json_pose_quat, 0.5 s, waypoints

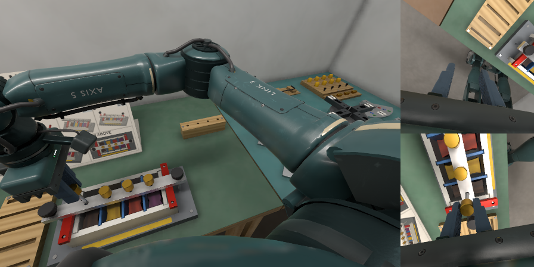R 381 81 146, 0 -1 -100, -97 23 0, 21. L 328 311 242, 0 0 -100, 16 -99 0, 42. Base. Camera 99 -44 470, 61 -39 -69, -53 -85 0
{"right": {"position": [0.381, 0.081, 0.146], "rotation": [0.004, 0.620, -0.784, 0.002], "gripper": 0.021}, "left": {"position": [0.328, 0.311, 0.242], "rotation": [0.001, 0.997, 0.081, -0.002], "gripper": 0.042}, "base": [0.000, 0.000, 0.000]}

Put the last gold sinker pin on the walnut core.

{"right": {"position": [0.381, 0.081, 0.137], "gripper": 0.000}}
